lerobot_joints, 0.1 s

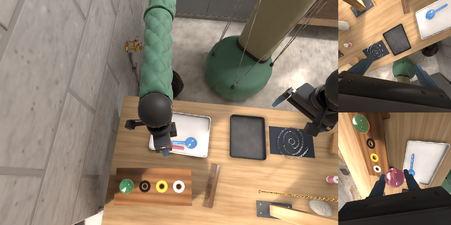R joints 66 2 -58 59 58 -85 81, 973 158 218, 12 26 -96, -56 -78 -28, 49. L joints 64 67 -62 120 83 -98 50, 652 375 320, 0 0 -100, 0 -100 0, 110. Torso joints 750. Camera 1041 248 912, -22 -22 -95, -72 70 0
{"right_j1.pos": 65.6, "right_j2.pos": 2.5, "right_j3.pos": -57.8, "right_j4.pos": 59.2, "right_j5.pos": 57.7, "right_j6.pos": -85.0, "right_j7.pos": 81.2, "right_grip.pos": 44, "left_j1.pos": 64.3, "left_j2.pos": 66.9, "left_j3.pos": -62.5, "left_j4.pos": 120.1, "left_j5.pos": 82.9, "left_j6.pos": -97.9, "left_j7.pos": 50.3, "left_grip.pos": 100, "t1.pos": 750.2}

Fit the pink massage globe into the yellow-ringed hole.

{"right_j1.pos": 68.1, "right_j2.pos": 0.6, "right_j3.pos": -60.7, "right_j4.pos": 57.2, "right_j5.pos": 53.4, "right_j6.pos": -82.4, "right_j7.pos": 77.5, "right_grip.pos": 35, "left_j1.pos": 64.4, "left_j2.pos": 66.9, "left_j3.pos": -62.5, "left_j4.pos": 120.1, "left_j5.pos": 82.9, "left_j6.pos": -97.9, "left_j7.pos": 50.3, "left_grip.pos": 100, "t1.pos": 750.2}
